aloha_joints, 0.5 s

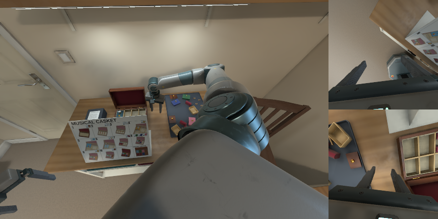R joints 43 65 -66 108 -114 78 106, 491 -425 76, 0 0 -100, 90 43 0, 58. L joints 114 -23 147 115 85 40 103, 529 288 190, 0 0 -100, 0 -100 0, 128. Torso joints 851. Base. Head -50 52. Camera 104 -60 768, 39 -47 -79, -77 -64 0
[1.998, -0.409, 2.562, 2.007, 1.478, 0.697, 1.791, 1.00, 0.755, 1.132, -1.152, 1.878, -1.988, 1.356, 1.851, 0.46, 0.851, 0.000, 0.000, 0.000, -0.871, 0.908]

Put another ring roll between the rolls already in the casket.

[1.997, -0.408, 2.561, 2.005, 1.477, 0.697, 1.792, 1.00, 0.586, 1.435, -1.121, 1.803, -1.827, 1.087, 1.754, 0.46, 0.851, 0.000, 0.000, 0.000, -0.871, 0.908]
